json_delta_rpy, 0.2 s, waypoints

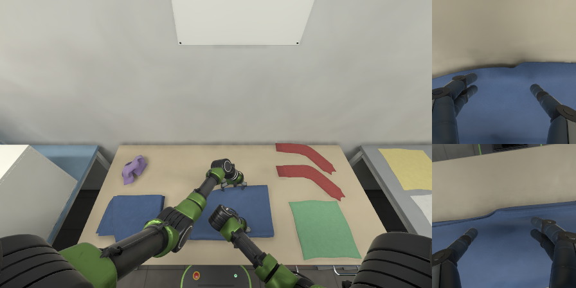R 304 -90 832, 0 0 -100, 3 100 0, 90, tips 0 -54 146, 12 53 146, -12 53 146. L 526 -95 838, 0 0 -100, -2 -100 0, 90, tips 0 54 146, 12 -53 147, -12 -53 147. Base. Head 0 52. Camera 109 -1 1761, 62 0 -78, 0 -100 0

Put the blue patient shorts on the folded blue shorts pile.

{"right": {"position": {"x": 0.0, "y": 0.0, "z": -10.0}, "grip": 0.72, "thumb": {"thumb_x": 0.0, "thumb_y": 0.1, "thumb_z": -0.1}, "index": {"index_x": 0.0, "index_y": 0.5, "index_z": -0.1}, "middle": {"middle_x": 0.0, "middle_y": 0.5, "middle_z": -0.1}}, "left": {"position": {"x": -5.0, "y": 0.0, "z": -10.0}, "rotation": {"roll": 0.0, "pitch": 0.0, "yaw": -0.6}, "grip": 0.72, "thumb": {"thumb_x": 0.0, "thumb_y": -0.1, "thumb_z": -0.1}, "index": {"index_x": 0.0, "index_y": 0.0, "index_z": -0.1}, "middle": {"middle_x": 0.0, "middle_y": -0.5, "middle_z": -0.1}}, "base": {"forward": 0.8, "left": -0.7, "turn_left": 0.0}, "head": {"pan": 0.2, "tilt": 0.0}}
